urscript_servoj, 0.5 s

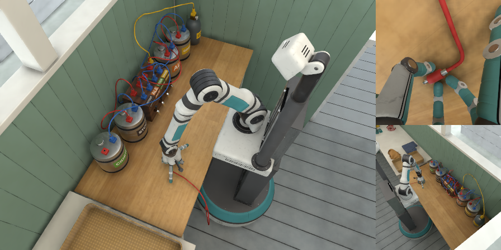R joints -41 36 125 -11 23 52, 366 243 15, 0 -10 -99, 100 -1 0, 28, tips 0 -23 147, 111 -36 131, 13 17 146, -13 18 146, -112 -36 130. Torso joints 667. Base. Camera 62 758 1395, 20 -47 -86, -92 -38 0
servoj([-0.7183, 0.6293, 2.1858, -0.1961, 0.4021, 0.9109])
rq_move(209)
set_thumb([0.000, -0.023, 0.147])
set_index([0.111, -0.036, 0.131])
set_middle([0.013, 0.017, 0.146])
set_ring([-0.013, 0.018, 0.146])
set_little([-0.112, -0.036, 0.130])
set_torso([0.667])
set_base([0.000, 0.000, 0.0000])

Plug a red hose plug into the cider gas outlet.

servoj([-0.7184, 0.6311, 2.1861, -0.1973, 0.4021, 0.9116])
rq_move(230)
set_thumb([0.000, -0.014, 0.147])
set_index([0.113, -0.037, 0.129])
set_middle([0.010, 0.013, 0.147])
set_ring([-0.008, 0.012, 0.147])
set_little([-0.113, -0.037, 0.129])
